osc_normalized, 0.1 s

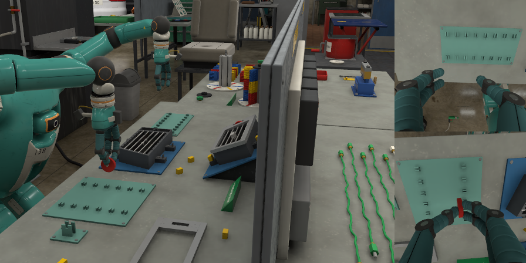R 494 -282 101, 0 4 -100, 1 100 4, 3, tips 0 -9 145, 12 10 147, -12 11 146. L 435 400 143, 0 0 -100, -3 -100 0, 60, tips 0 39 145, 12 -38 147, -12 -38 147. Base. Camera 972 -1312 554, -21 92 -32, 97 22 0

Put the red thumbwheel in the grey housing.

[0.004, 0.172, -0.001, 0.000, 0.000, 0.000, 1.00, 0.000, 0.000, 0.000, 0.000, 0.000, 0.000, 0.000, 0.000, 0.000, 0.000, 0.000, 0.000, 0.000, 0.000, 0.000, 0.05, 0.000, 0.000, 0.000, 0.000, 0.000, 0.000, 0.000, 0.000, 0.000, 0.000, 0.000, 0.000]
